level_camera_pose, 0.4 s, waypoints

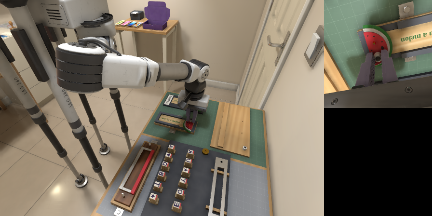R 108 520 521, 0 100 0, -93 0 36, 13. Base. Camera 563, -2 66 75, 100 3 0
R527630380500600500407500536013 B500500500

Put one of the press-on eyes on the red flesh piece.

R527630380500600500406500535028 B499500500
